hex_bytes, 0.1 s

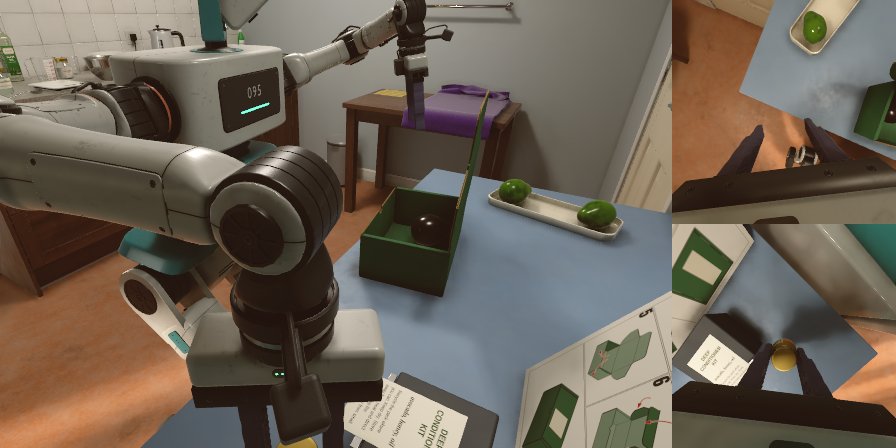R -30 358 199, 0 100 -1, -100 0 -5, 45. L 215 250 1033, 17 99 2, 2 1 -100, 76. Base. Camera 438, 0 48 88, 100 -1 0

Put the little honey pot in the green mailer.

6C57ED75B7F97F875EAF5800800800800800800688800800800
